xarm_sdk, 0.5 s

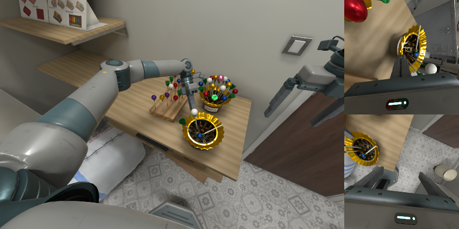R 504 -282 326, 0 0 -100, 0 -100 0, 128. L 611 33 124, -51 -40 -76, -63 -43 65, 2. Base. Camera 132 21 647, 64 19 -75, 28 -96 0
right.set_servo_cartesian([503.5, -281.6, 326.4, 180.0, 0.1, 0.0])
right.set_gripper_position(850)
left.set_servo_cartesian([611.1, 32.7, 124.3, 139.3, -1.7, -54.1])
left.set_gripper_position(15)
base.move(0.0, 0.0, 0.0)

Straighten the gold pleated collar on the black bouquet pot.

right.set_servo_cartesian([503.9, -281.7, 326.2, 179.9, 0.1, 0.0])
left.set_servo_cartesian([624.6, 27.1, 118.2, 135.9, 1.7, -57.1])
left.set_gripper_position(38)
